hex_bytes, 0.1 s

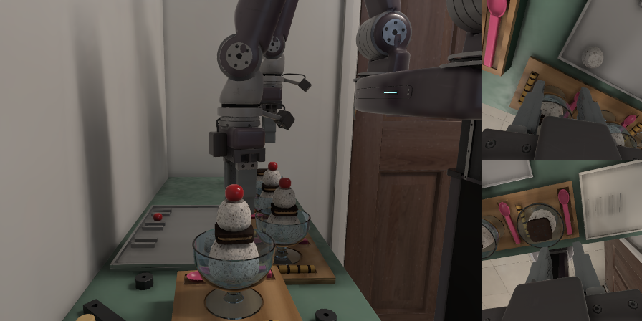R 72 96 869, 0 100 -1, -4 1 100, 31. L -1 164 532, 0 100 0, -33 0 94, 46. Base. Camera 272, 0 18 98, 100 -1 0

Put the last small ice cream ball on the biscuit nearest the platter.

7EA951818800800800ACC84686A82F7F78037E4839800800800
